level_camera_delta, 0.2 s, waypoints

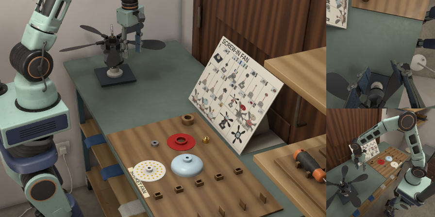R -131 895 1807, 0 100 0, -66 0 -75, 61. Base. Camera 1122, 0 54 84, 100 1 0

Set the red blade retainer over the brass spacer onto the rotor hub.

R561512396498503500500 B500500500
